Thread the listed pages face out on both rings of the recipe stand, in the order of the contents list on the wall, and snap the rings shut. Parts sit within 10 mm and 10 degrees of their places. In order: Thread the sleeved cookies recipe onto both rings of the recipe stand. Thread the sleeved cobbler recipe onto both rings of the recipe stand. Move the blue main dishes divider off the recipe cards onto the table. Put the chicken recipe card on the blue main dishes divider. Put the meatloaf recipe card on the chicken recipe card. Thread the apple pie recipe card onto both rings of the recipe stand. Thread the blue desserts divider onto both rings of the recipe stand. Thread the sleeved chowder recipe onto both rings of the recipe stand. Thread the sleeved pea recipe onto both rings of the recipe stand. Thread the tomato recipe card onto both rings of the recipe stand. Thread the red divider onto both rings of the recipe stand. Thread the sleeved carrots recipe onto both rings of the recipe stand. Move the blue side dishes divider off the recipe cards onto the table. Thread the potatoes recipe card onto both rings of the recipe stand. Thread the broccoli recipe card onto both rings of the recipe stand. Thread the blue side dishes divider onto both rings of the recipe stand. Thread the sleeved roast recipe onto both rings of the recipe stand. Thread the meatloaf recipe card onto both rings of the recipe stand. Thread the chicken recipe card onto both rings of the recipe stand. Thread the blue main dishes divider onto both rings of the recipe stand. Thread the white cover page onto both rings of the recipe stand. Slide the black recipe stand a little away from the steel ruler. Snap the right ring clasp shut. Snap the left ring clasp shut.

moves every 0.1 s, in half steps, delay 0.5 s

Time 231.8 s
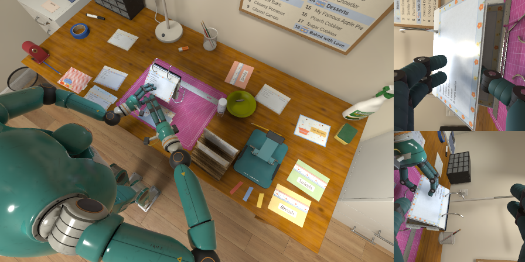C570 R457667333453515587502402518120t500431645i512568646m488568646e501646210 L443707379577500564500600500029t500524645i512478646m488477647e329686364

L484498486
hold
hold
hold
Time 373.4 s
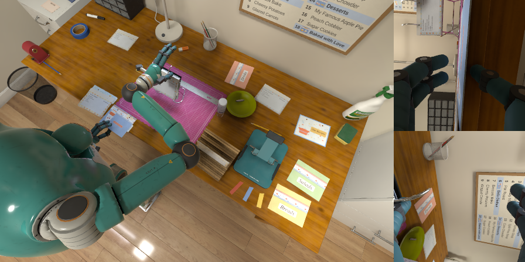C570 R472667388554528579514404524120t500431645i512568647m488568646e488655285 L380737345576500565500600500026t500522646i512479647m488479646e275694317

R491504424520448507500
R493512425521446509500
R492510421518444508500
R491510416511444503500
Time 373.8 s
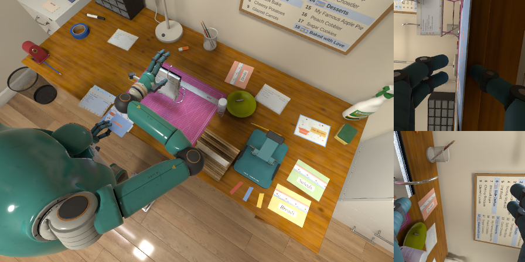C570 R466664376548527584513404524120t500431645i512568647m488568646e493655277 L380737346576500565500600500026t500522646i512479647m488479646e275694317

R489510416502444500500
R488510421496444499500
R488510431493448498500
R491508449495460497500
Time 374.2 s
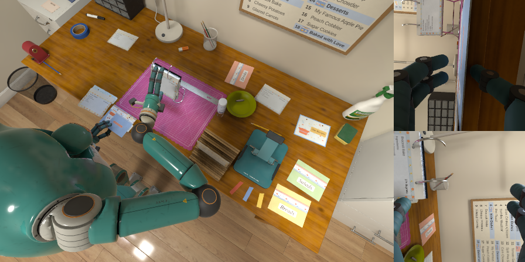C570 R462665359513516598511402515120t500431645i512568647m488568646e504653246 L380737345576500565500600500026t500522646i512479647m488479646e276694317

R496504468500474500500
R498502484
R499500496500496500500
R500498500500498500500
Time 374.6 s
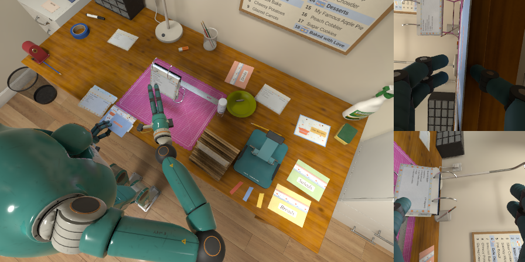C570 R459666341473513595506401515120t500431645i512568647m488568646e503645218 L380737345576500565500600500026t500522646i512479647m488479646e275694317

R500500502
hold
Lt500495500i500506500m500505500
hold
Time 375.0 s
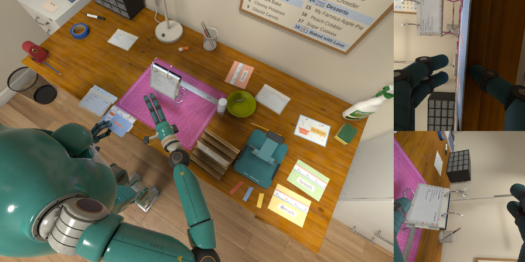C570 R457668333454515588502402518120t500431645i512568647m488568646e500646210 L380737345576500565500600500026t500522646i512479647m488479646e275694317

Lt500495500i500506500
Lt500495500i500506500m500505500
Lt500495500i500506500m500505500
Lt500495500i500506500m500505500
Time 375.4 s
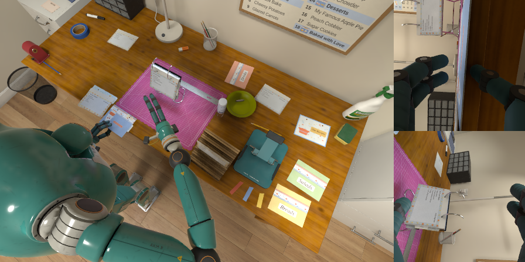C570 R457668333454515587502402518120t500431645i512568647m488568646e501646210 L380737345576500565500600500026t500522646i512479647m488479646e276694317

Lt500495500i500506500m500505500
Lt500495500i500506500m500505500
Lt500495500i500505499m500505500
Lt500495500m500505500
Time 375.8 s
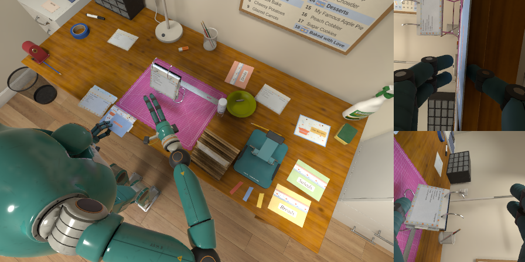C570 R457668333454515587502402518120t500431645i512568647m488568646e501647210 L380737345576500565500600500014t500516646i512486647m488484646e276694317

Lt500498499m500501500
Lt500493496i500507497m500505498
Lt500487493i500512495m500509495
Lt500484491i500514493m500511494
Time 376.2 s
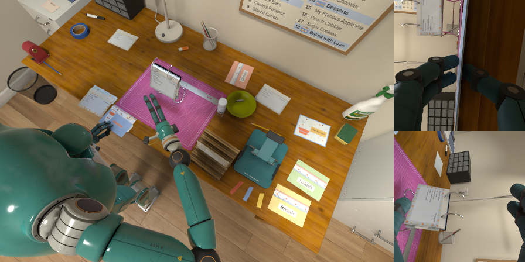C570 R457668333454515587502402518120t500431645i512568647m488568646e501647210 L380737345576500565500600500001t500510646i512492647m488490647e276694317

Lt500485492i500513494
Lt500485492i500513494
hold
hold
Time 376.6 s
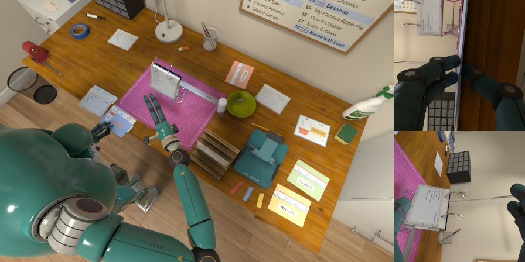C570 R457668333454515587502402518120t500431645i512568647m488568646e501647210 L380737345576500565500600500000t500508646i512494647m488492647e276694317

L497484495
L494464491500500502500
L493438496499500502500
L496418507497500503500
L509406543491500504500
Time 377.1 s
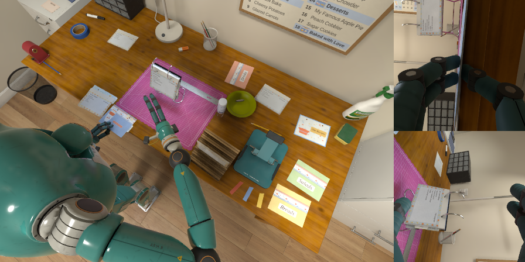C570 R457668333454515587502402518120t500431645i512568647m488568646e501647210 L380737345576500565500600500000t500507645i512495647m488493646e276694317

L522406577487500505500e481468546
L530408593487500505500e498474571
L533412597486498503500e512476586
L536416600490496502500e526478594
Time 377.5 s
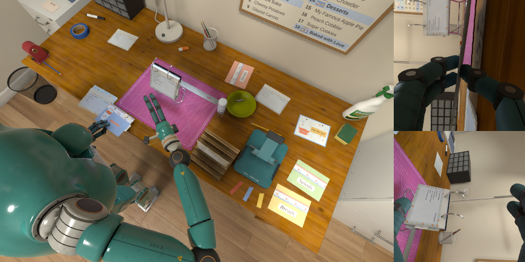C570 R457668333454515587502402518120t500431645i512568647m488568646e501647210 L379728345576502565499600499000t500507645i512495647m488493646e271691316

L540420601492494500500e538476598
L544426600492490500500e550478599
L550424599492488500500e562476598
L555428595490490502500e570474594
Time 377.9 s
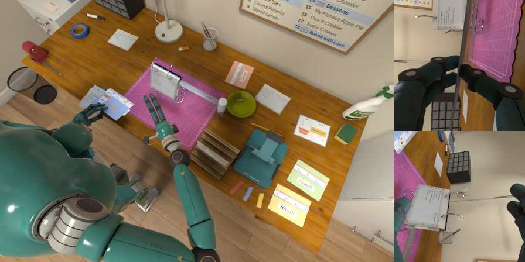C570 R457668333454515587502402518120t500431645i512568647m488568646e501647210 L384708361576511565494599490000t500507645i512495647m488493646e267684325

L563424593488490503500e580466593
L570422587483492506500e591454596
L577420575476496512500e597436595
L580426554468500519500e601420588
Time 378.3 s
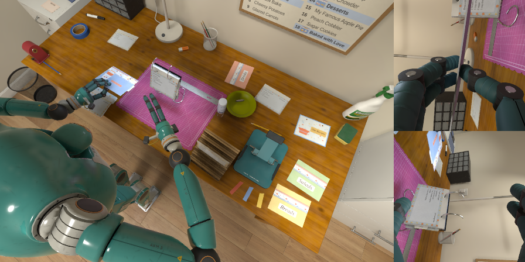C570 R457668333454515587502402518120t500431645i512568647m488568646e501646210 L393691383572515568495599484000t500507645i512495647m488493646e275679346

L581422533462506522500e605408578
L577432511458510527500
L576440499454514530500
L579438492452514531500
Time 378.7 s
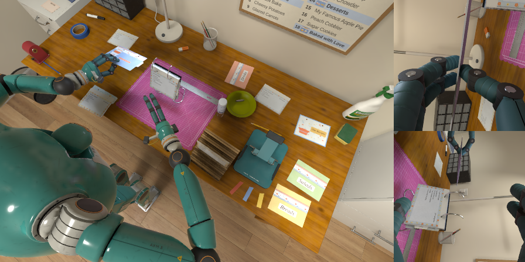C570 R457668333454515587502402518120t500431645i512568647m488568646e501646210 L407674402567524570493596473000t500507645i512495647m488493646e292671366

L583442493452514531500
L593454493458510527500
L598474495463506524500
L585502493472502518500
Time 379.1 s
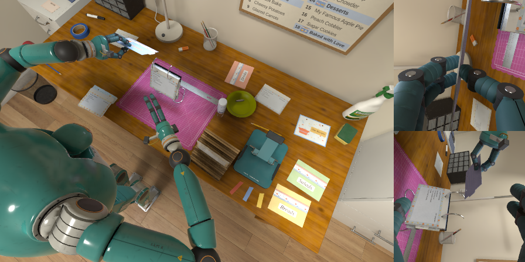C570 R457668333454515587502402518120t500431645i512568647m488568646e501647211 L424660408562554556475582449000t500507645i512495647m488493646e315654383

L563522488480500511500
L541532490489498507500
L529526491493498504500
L515516494
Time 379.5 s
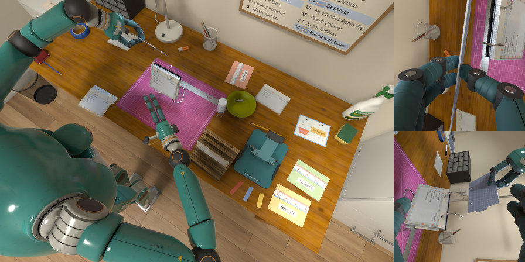C570 R457668333454515587502402518120t500431645i512568647m488568646e501646211 L443650405551581529455554429000t500507645i512495647m488493646e342637386

L506506499498500500500
hold
hold
hold
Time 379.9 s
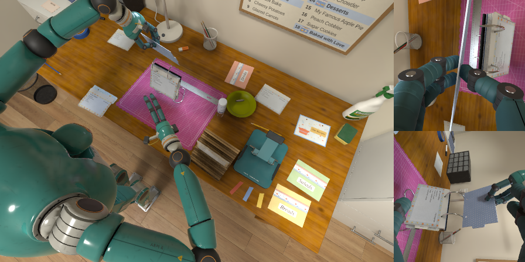C570 R457668333454515587502402518120t500431645i512568647m488568646e501646211 L455654402544588517450539423000t500507645i512495647m488493646e361631381

hold
hold
L498502500
hold
hold
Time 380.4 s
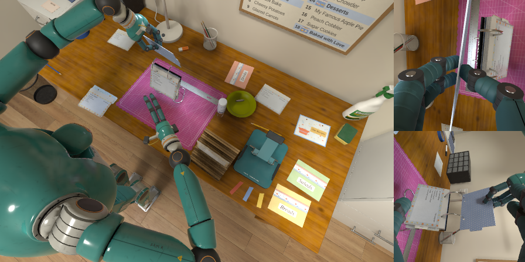C570 R457668333454515587502402518120t500431645i512568647m488568646e501646211 L457656402543589515450538422000t500507645i512495647m488493646e363632380

hold
L498498492498494500500
L497496486498488500500
L494498485498484499500
L492500484498484499500t500486493i500514493m500511495
L495498479499490502500
L500494475500498506500
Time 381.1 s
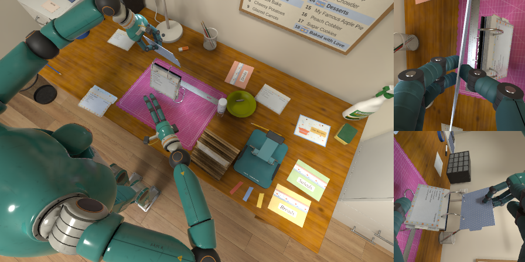C570 R457668333454515587502402518120t500431645i512568647m488568646e501647211 L456656402543589516450538422000t500507645i512495647m488493646e363632380

L497496474499502502500
L488502478500502498500
hold
L495500497
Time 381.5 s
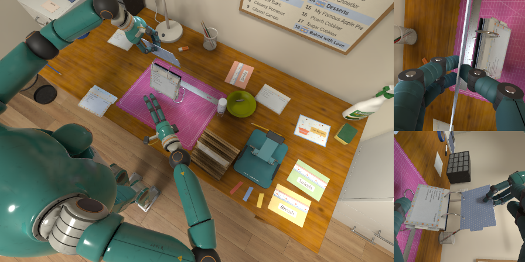C570 R457668333454515587502402518120t500431645i512568647m488568646e501647211 L455655399542589518458537417000t500507645i512495647m488493646e362633380

hold
hold
hold
L500500500
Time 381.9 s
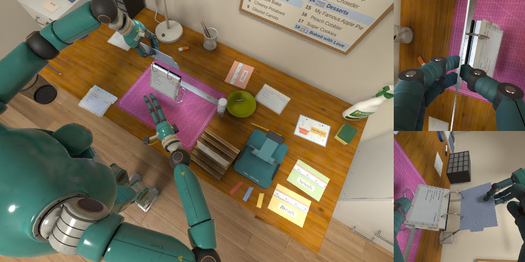C570 R457668333454515587502402518120t500431645i512568647m488568646e501647210 L454655394540590518458536417000t500507645i512495647m488493646e362633380

L494502493501500498500
L484506486505502495500
L476512477510502491500
L473518468518504489500e454526512
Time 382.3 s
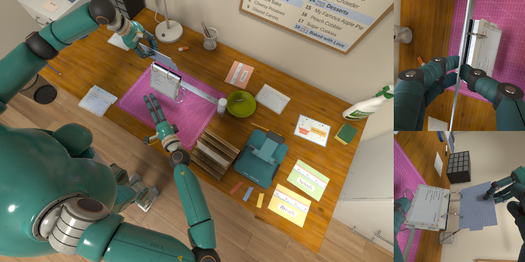C570 R457668333454515587502402518120t500431645i512568647m488568646e501647211 L453655394541590518458536417000t500507645i512495647m488493646e361634381

L474526461524504488500
L478532462527502485500
L484530471521500486500
L492514486
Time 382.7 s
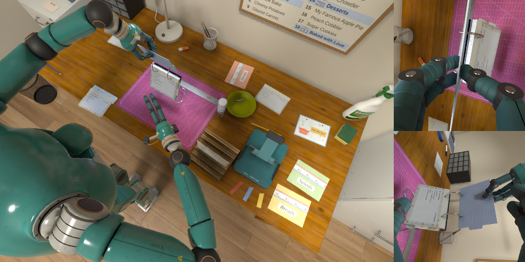C570 R457668333454515587502402518120t500431645i512568647m488568646e501647211 L451656392543588520459539418000t500507645i512495647m488493646e359635381

hold
hold
hold
L496512493509500494500t500493497i500507497m500506498
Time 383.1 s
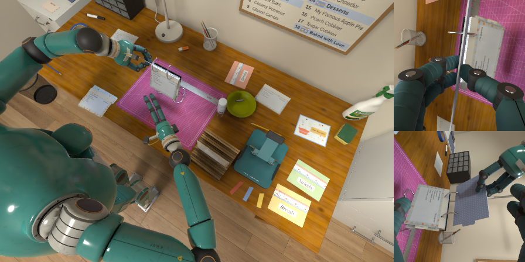C570 R457668333454515587502402518120t500431645i512568647m488568646e501647210 L446661384552578534462557427000t500507645i512495647m488493646e350642384

L490524486518500489500t500499500i500501500m500501500
L486534479525500483500t500501500i500499500m500499500
L485536475530500480500t500503500i500497500m500497500
L486542477532500479500t500504499i500496499m500496499
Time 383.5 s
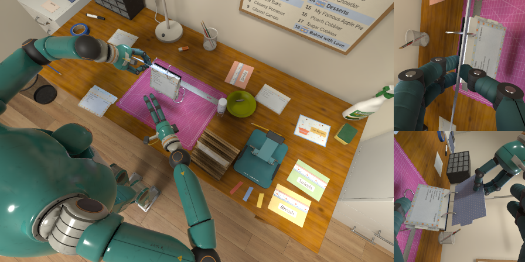C570 R457668333454515587502402518120t500431645i512568647m488568646e501647210 L446662384554576536463559428000t500507645i512495647m488493646e348644384

L489546480531500477500t500508500i500490500m500492500
L491548482533500477500t500513500i500485500m500487500e475556482
L492548486533498477500e478556479
L498552490533498477500t500507500e478560473
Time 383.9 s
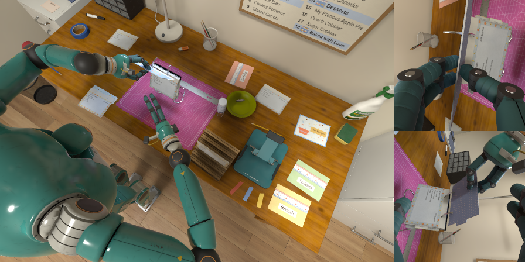C570 R457668333454515587502402518120t500431645i512568647m488568646e501646210 L444667380560565546470572438000t500509645i512493647m488492646e344649383

L501560498534500479500t500503500i500497500e479562466
L505566505532500481500e483556467
L506572509531500486500e490548470
L509574510529502493500e497540472
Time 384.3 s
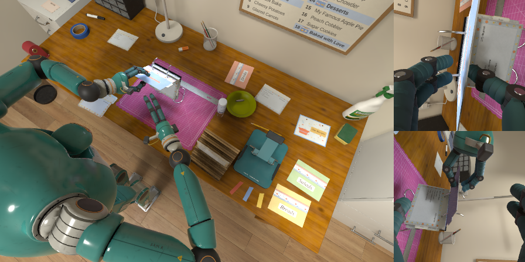C570 R457668333454515587502402518120t500431645i512568647m488568646e501647211 L442676376569542559483589457020t500519645i512482647m488482646e338661380

L509568512526502495500e502532475
L507566513520502499500e507528478
L502564508516500500500e507524480
L493554498510500499500
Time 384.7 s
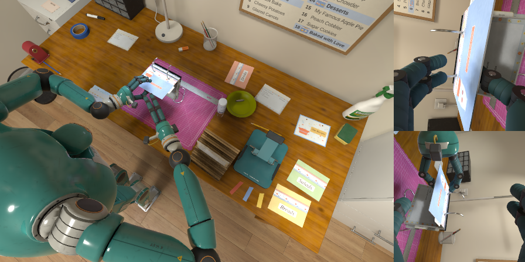C570 R457668333454515587502402518120t500431645i512568647m488568646e501646210 L442689376573516567497598480030t500524645i512477647m488477646e334674374

L480540487
L459520469
L443498457e457508494
L450492459e463504499
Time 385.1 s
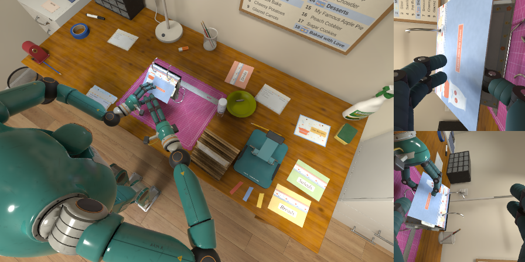C570 R457668333454515587502402518120t500431645i512568647m488568646e501646210 L444704379574502567499600497030t500524645i512477647m488477646e334681368

L466494472e475502498
L484498486
L495498497
hold
